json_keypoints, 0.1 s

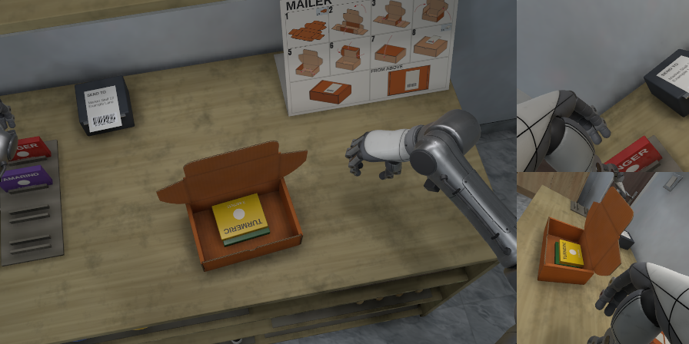R 607 -398 171, 0 0 -100, 52 86 0, 36, tips 14 25 134, 25 77 135, 6 77 135, -11 78 131. L 875 360 139, 0 1 -100, -100 2 0, 36, tips 14 -25 134, 25 -77 136, 7 -76 135, -11 -77 131. Base. Camera 162 -68 1298, 40 -8 -91, -20 -98 0
{"right": {"points": [606.8, -398.5, 291.1, 592.4, -422.2, 171.0, 621.5, -373.9, 171.2], "thumb": [14.3, 24.5, 134.1], "index": [24.7, 77.0, 135.3], "middle": [6.3, 77.2, 135.4], "ring": [-11.3, 78.0, 131.1]}, "left": {"points": [875.5, 359.5, 259.4, 847.7, 360.6, 139.4, 903.3, 359.6, 139.4], "thumb": [14.3, -24.9, 134.4], "index": [24.9, -77.0, 135.8], "middle": [6.8, -76.5, 135.2], "ring": [-11.4, -77.2, 131.4]}, "base": [0.0, 0.0, 0.000]}

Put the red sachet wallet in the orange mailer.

{"right": {"points": [606.8, -398.2, 291.3, 592.4, -421.8, 171.2, 621.4, -373.7, 171.4], "thumb": [14.0, 24.8, 134.0], "index": [24.5, 77.3, 135.0], "ring": [-11.3, 77.4, 131.1]}, "left": {"points": [875.3, 358.3, 246.3, 847.4, 359.6, 126.3, 903.0, 358.6, 126.3], "thumb": [14.0, -24.5, 134.4], "index": [24.9, -77.1, 135.7], "middle": [6.7, -76.1, 135.1]}}
